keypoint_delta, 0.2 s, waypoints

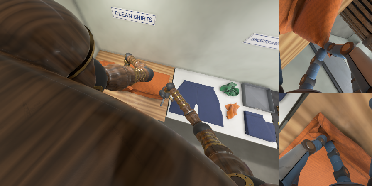R 277 1063 336, 0 100 0, -96 0 27, 0, tips 0 -9 182, 116 0 177, 0 9 182, -115 0 177. L -176 959 462, -21 64 -74, 96 0 -28, 0, tips 0 10 179, 129 0 171, 0 -10 181, -116 0 177. Base. Head 38 70. Camera 1937, 0 94 33, 100 0 0

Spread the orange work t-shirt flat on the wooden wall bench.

R501501501t500532479i500500500m500459470r500500500 L501501503504499498496499501t500476484i501500499m500537471r500500500
